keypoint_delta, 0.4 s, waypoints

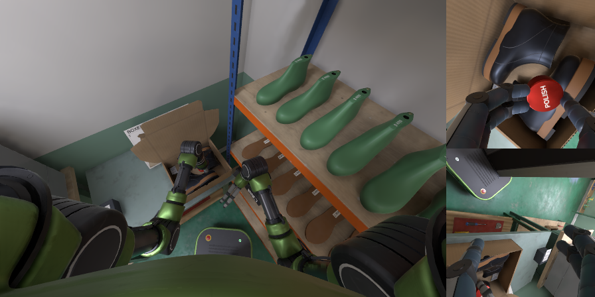R 28 755 206, -51 76 -40, -37 -62 -70, 110, tips 0 -64 151, 12 69 147, -12 59 147. L -147 839 405, -26 90 34, 71 42 -57, 41, tips 0 62 145, 12 3 136, -12 5 135. Base. Camera 1816, 0 85 52, 100 0 0

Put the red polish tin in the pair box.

R500500500502503503499497497t500499500i500500500m500500500 L590520548499496504511514478t500473502i500514489m500510493 B500500500
